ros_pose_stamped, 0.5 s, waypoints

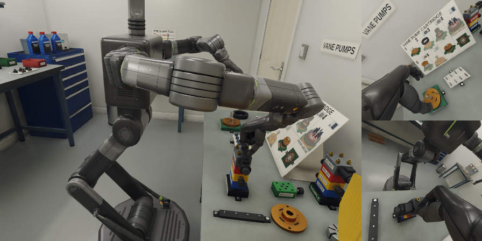R 420 -274 169, 0 0 -100, -75 66 0, 0, tips 22 43 124, 16 57 125, 6 44 73, -10 40 65, -21 39 59. L 413 189 247, 0 0 -100, -100 2 0, 72, tips 15 -3 125, 23 -90 126, 6 -91 126, -10 -40 66, -22 -39 59. Base. Camera 245 -865 530, -7 91 -41, 100 9 4
right_pose: {position: {x: 0.4200, y: -0.2742, z: 0.1689}, orientation: {x: 0.410, y: -0.912, z: 0.001, w: 0.001}}
right_gripper: {position: 0.0000}
right_thumb: {thumb_x: 0.0216, thumb_y: 0.0433, thumb_z: 0.1236}
right_index: {index_x: 0.0163, index_y: 0.0567, index_z: 0.1253}
right_middle: {middle_x: 0.0060, middle_y: 0.0437, middle_z: 0.0734}
right_ring: {ring_x: -0.0095, ring_y: 0.0402, ring_z: 0.0652}
right_little: {little_x: -0.0215, little_y: 0.0392, little_z: 0.0590}
left_pose: {position: {x: 0.4128, y: 0.1889, z: 0.2474}, orientation: {x: -0.701, y: 0.713, z: -0.002, w: 0.002}}
left_gripper: {position: 0.0725}
left_thumb: {thumb_x: 0.0148, thumb_y: -0.0029, thumb_z: 0.1246}
left_index: {index_x: 0.0233, index_y: -0.0903, index_z: 0.1256}
left_middle: {middle_x: 0.0059, middle_y: -0.0905, middle_z: 0.1256}
left_ring: {ring_x: -0.0100, ring_y: -0.0401, ring_z: 0.0659}
left_little: {little_x: -0.0215, little_y: -0.0393, little_z: 0.0591}
base: {forward: 0.0000, left: 0.0000, turn_left: 0.000}

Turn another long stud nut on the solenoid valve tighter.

right_pose: {position: {x: 0.4215, y: -0.2719, z: 0.1694}, orientation: {x: 0.397, y: -0.918, z: 0.002, w: -0.002}}
right_thumb: {thumb_x: 0.0153, thumb_y: 0.0402, thumb_z: 0.1242}
right_index: {index_x: 0.0159, index_y: 0.0576, index_z: 0.1255}
right_middle: {middle_x: 0.0060, middle_y: 0.0438, middle_z: 0.0745}
right_ring: {ring_x: -0.0104, ring_y: 0.0401, ring_z: 0.0664}
right_little: {little_x: -0.0208, little_y: 0.0392, little_z: 0.0596}
left_pose: {position: {x: 0.4126, y: 0.1896, z: 0.2474}, orientation: {x: -0.701, y: 0.713, z: -0.002, w: 0.001}}
left_gripper: {position: 0.0726}
left_thumb: {thumb_x: 0.0149, thumb_y: -0.0023, thumb_z: 0.1245}
left_index: {index_x: 0.0233, index_y: -0.0906, index_z: 0.1256}
left_middle: {middle_x: 0.0059, middle_y: -0.0907, middle_z: 0.1257}
left_ring: {ring_x: -0.0101, ring_y: -0.0400, ring_z: 0.0657}
left_little: {little_x: -0.0210, little_y: -0.0394, little_z: 0.0589}
